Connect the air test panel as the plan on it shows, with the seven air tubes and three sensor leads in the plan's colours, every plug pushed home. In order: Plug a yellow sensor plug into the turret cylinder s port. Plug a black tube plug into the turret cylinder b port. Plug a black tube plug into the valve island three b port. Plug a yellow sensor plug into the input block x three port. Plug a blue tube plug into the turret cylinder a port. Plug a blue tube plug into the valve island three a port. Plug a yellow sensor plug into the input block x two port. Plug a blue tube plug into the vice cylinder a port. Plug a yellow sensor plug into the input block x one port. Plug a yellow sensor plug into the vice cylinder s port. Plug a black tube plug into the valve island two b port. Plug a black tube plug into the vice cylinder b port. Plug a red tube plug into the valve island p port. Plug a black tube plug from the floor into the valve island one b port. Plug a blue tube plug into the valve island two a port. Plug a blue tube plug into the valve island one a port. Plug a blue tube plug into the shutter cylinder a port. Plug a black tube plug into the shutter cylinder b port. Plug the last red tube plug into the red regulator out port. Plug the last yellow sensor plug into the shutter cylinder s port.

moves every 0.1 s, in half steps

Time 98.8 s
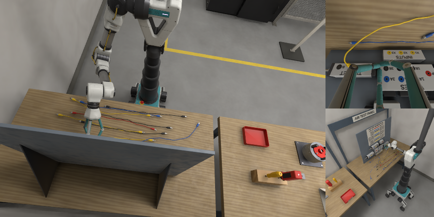C562 R433757319493569428583464457006t500497698i509501695m486508699e431742455

Rt500486501i506508504m499501500
R501496504t500484501i507509504m497502500
R502486516
R504474530t500496501
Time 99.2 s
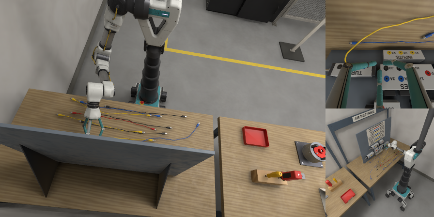C562 R433756320493569428583464457024t500481699i516509699m483509699e430742456

R503468547500510500500
R499468554500522500500
R496482551500534500500
R493494540500542500500
